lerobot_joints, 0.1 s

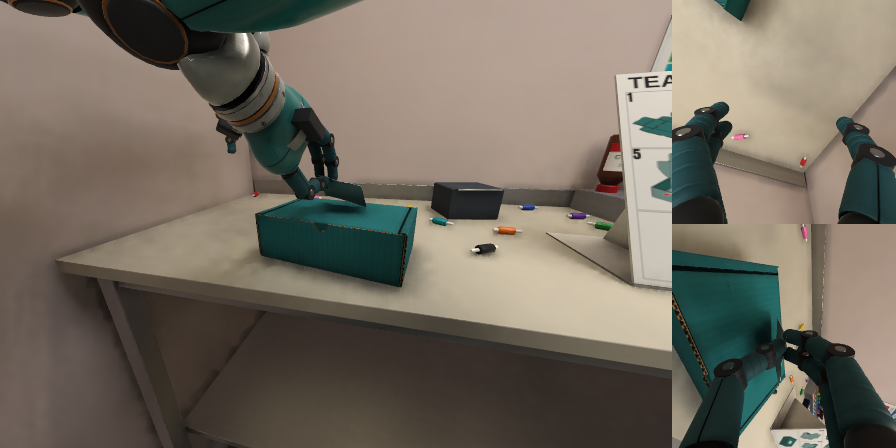R joints 119 5 -87 88 42 -97 113, 500 179 122, 85 -3 -52, 52 -2 85, 0, tips 0 -6 144, 12 7 146, -12 5 146. L joints 103 61 -64 48 -94 100 131, 635 395 166, 5 4 -100, -51 86 0, 119, tips 0 69 146, 12 -68 147, -12 -68 147. Torso joints 441. Base. Head 22 19. Camera 191 35 163, 88 35 -32, 37 -93 0
{"right_j1.pos": 118.6, "right_j2.pos": 5.1, "right_j3.pos": -87.5, "right_j4.pos": 88.4, "right_j5.pos": 42.1, "right_j6.pos": -97.3, "right_j7.pos": 113.0, "right_grip.pos": 0, "right_thumb_x.pos": 0.0, "right_thumb_y.pos": -5.9, "right_thumb_z.pos": 144.3, "right_index_x.pos": 11.5, "right_index_y.pos": 7.3, "right_index_z.pos": 145.7, "right_middle_x.pos": -11.5, "right_middle_y.pos": 4.6, "right_middle_z.pos": 146.1, "left_j1.pos": 103.2, "left_j2.pos": 61.0, "left_j3.pos": -64.1, "left_j4.pos": 48.1, "left_j5.pos": -94.0, "left_j6.pos": 99.9, "left_j7.pos": 130.7, "left_grip.pos": 95, "left_thumb_x.pos": 0.0, "left_thumb_y.pos": 68.8, "left_thumb_z.pos": 145.7, "left_index_x.pos": 11.5, "left_index_y.pos": -67.8, "left_index_z.pos": 146.7, "left_middle_x.pos": -11.5, "left_middle_y.pos": -67.5, "left_middle_z.pos": 146.5, "t1.pos": 441.0, "forward.pos": 0.0, "left.pos": 0.0, "turn_left.pos": 0.0, "pan.pos": 21.9, "tilt.pos": 18.6}

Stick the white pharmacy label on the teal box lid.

{"right_j1.pos": 116.8, "right_j2.pos": 5.2, "right_j3.pos": -85.9, "right_j4.pos": 86.8, "right_j5.pos": 44.4, "right_j6.pos": -95.0, "right_j7.pos": 110.6, "right_grip.pos": 0, "right_thumb_x.pos": 0.0, "right_thumb_y.pos": 10.3, "right_thumb_z.pos": 135.9, "right_index_x.pos": 11.5, "right_index_y.pos": -6.6, "right_index_z.pos": 138.9, "right_middle_x.pos": -11.5, "right_middle_y.pos": -11.3, "right_middle_z.pos": 137.3, "left_j1.pos": 103.2, "left_j2.pos": 61.0, "left_j3.pos": -64.1, "left_j4.pos": 48.0, "left_j5.pos": -94.0, "left_j6.pos": 99.9, "left_j7.pos": 130.7, "left_grip.pos": 95, "left_thumb_x.pos": 0.0, "left_thumb_y.pos": 68.6, "left_thumb_z.pos": 145.8, "left_index_x.pos": 11.5, "left_index_y.pos": -67.6, "left_index_z.pos": 146.2, "left_middle_x.pos": -11.5, "left_middle_y.pos": -67.5, "left_middle_z.pos": 146.5, "t1.pos": 441.0, "forward.pos": 0.0, "left.pos": 0.0, "turn_left.pos": 0.0, "pan.pos": 21.7, "tilt.pos": 18.6}
